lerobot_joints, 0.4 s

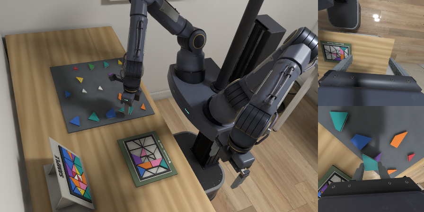R joints -3 51 27 104 -53 52 -75, 430 -39 55, 0 0 -100, -66 -76 0, 40. L joints 10 1 -22 95 -17 74 -28, 330 461 273, 0 0 -100, 0 100 0, 110. Torso joints 535. Base. Camera 824 749 1000, -40 -57 -71, -89 42 16
{"right_j1.pos": -3.0, "right_j2.pos": 51.0, "right_j3.pos": 26.9, "right_j4.pos": 103.5, "right_j5.pos": -52.9, "right_j6.pos": 52.2, "right_j7.pos": -74.6, "right_grip.pos": 37, "left_j1.pos": 9.6, "left_j2.pos": 0.7, "left_j3.pos": -22.1, "left_j4.pos": 95.3, "left_j5.pos": -17.5, "left_j6.pos": 73.9, "left_j7.pos": -28.3, "left_grip.pos": 100, "t1.pos": 535.2, "forward.pos": 0.0, "left.pos": 0.0, "turn_left.pos": 0.0}

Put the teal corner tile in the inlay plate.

{"right_j1.pos": -14.4, "right_j2.pos": 63.2, "right_j3.pos": 32.8, "right_j4.pos": 94.9, "right_j5.pos": -57.4, "right_j6.pos": 57.6, "right_j7.pos": -86.7, "right_grip.pos": 28, "left_j1.pos": 9.7, "left_j2.pos": 0.7, "left_j3.pos": -22.1, "left_j4.pos": 95.4, "left_j5.pos": -17.4, "left_j6.pos": 73.8, "left_j7.pos": -28.4, "left_grip.pos": 100, "t1.pos": 535.5, "forward.pos": -0.1, "left.pos": 0.1, "turn_left.pos": 0.0}
